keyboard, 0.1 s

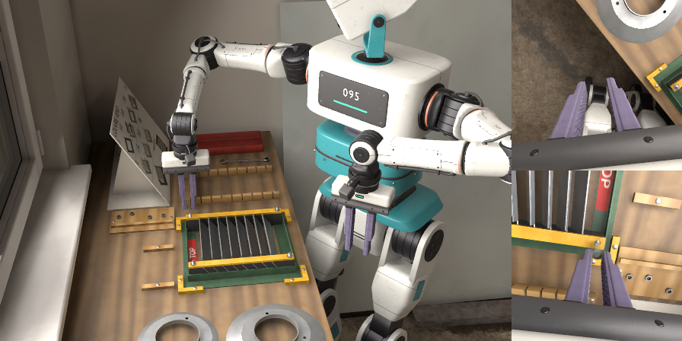R -201 1051 1546, 0 100 0, -99 0 -12, 15. L 226 917 1172, 0 100 1, -90 0 43, 31. Base. Camera 1135, 0 52 85, 100 1 0

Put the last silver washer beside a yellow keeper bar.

R> d1 f1 s4 x15
